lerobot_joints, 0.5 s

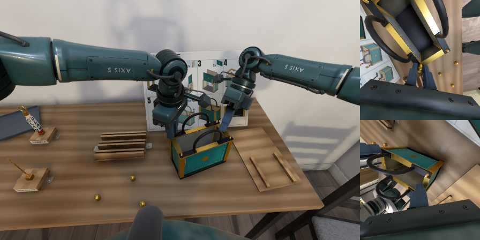R joints 85 46 -91 80 -61 90 -11, 461 -204 137, -36 38 -85, 59 -61 -52, 0. L joints 102 3 -109 80 -75 75 128, 459 -43 141, 0 1 -100, -82 57 0, 15. Torso joints 390. Base. Head -9 43. Camera 110 -12 523, 72 -11 -69, -15 -99 0
{"right_j1.pos": 84.8, "right_j2.pos": 45.8, "right_j3.pos": -91.5, "right_j4.pos": 80.4, "right_j5.pos": -61.4, "right_j6.pos": 89.7, "right_j7.pos": -10.8, "right_grip.pos": 0, "left_j1.pos": 101.8, "left_j2.pos": 3.3, "left_j3.pos": -108.7, "left_j4.pos": 80.2, "left_j5.pos": -75.0, "left_j6.pos": 75.0, "left_j7.pos": 128.5, "left_grip.pos": 14, "t1.pos": 390.2, "forward.pos": 0.0, "left.pos": 0.0, "turn_left.pos": 0.0, "pan.pos": -8.8, "tilt.pos": 43.4}

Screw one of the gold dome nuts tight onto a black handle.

{"right_j1.pos": 84.6, "right_j2.pos": 45.9, "right_j3.pos": -91.6, "right_j4.pos": 80.4, "right_j5.pos": -61.6, "right_j6.pos": 89.4, "right_j7.pos": -10.9, "right_grip.pos": 0, "left_j1.pos": 99.4, "left_j2.pos": 4.1, "left_j3.pos": -105.4, "left_j4.pos": 80.3, "left_j5.pos": -78.4, "left_j6.pos": 77.4, "left_j7.pos": 80.0, "left_grip.pos": 0, "t1.pos": 390.0, "forward.pos": -0.1, "left.pos": 0.0, "turn_left.pos": 0.0, "pan.pos": -8.9, "tilt.pos": 43.4}
